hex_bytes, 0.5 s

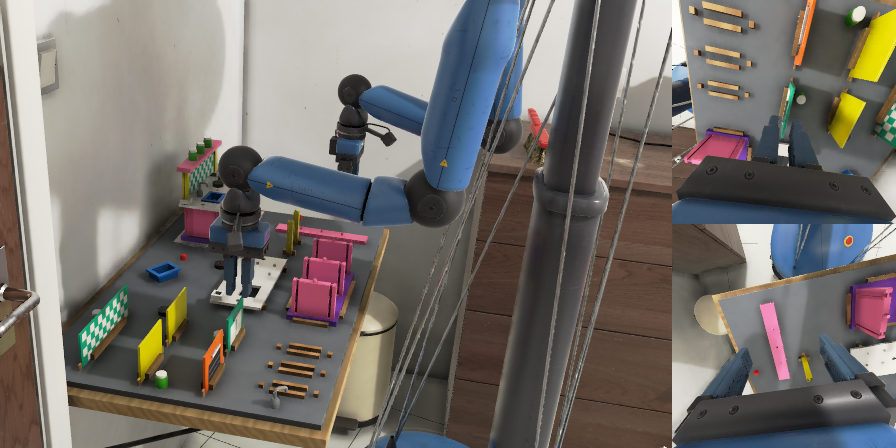R 69 620 1631, 0 100 0, -20 0 -98, 94. L -127 653 1189, 0 100 0, -99 0 17, 18. Base. Camera 1536, 3 40 92, 100 -7 0

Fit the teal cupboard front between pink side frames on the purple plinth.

8008008008008008000008328338F18047FD821CEC800800800
